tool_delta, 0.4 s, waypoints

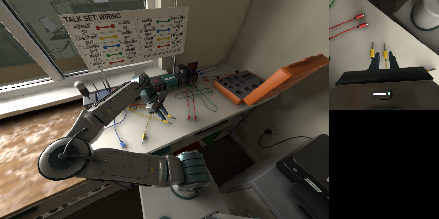R -1 486 378, 47 87 -17, -36 1 -93, 25. Base. Camera 547, 0 75 66, 100 0 0

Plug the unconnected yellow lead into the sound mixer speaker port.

R479501536499500500496 B500500500
